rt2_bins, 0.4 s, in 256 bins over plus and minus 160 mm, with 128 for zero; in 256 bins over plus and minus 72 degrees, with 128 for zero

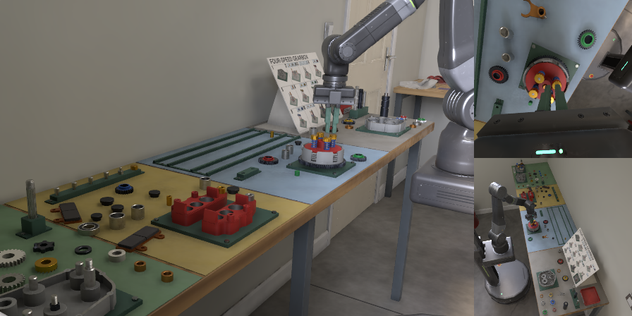R 396 175 963, 0 0 -100, -88 -47 0, 8. Base. Camera -148 1552 1283, 51 -82 -27, -84 -53 3

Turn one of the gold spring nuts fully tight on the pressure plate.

0 124 123 128 128 128 146 234 128 128 128
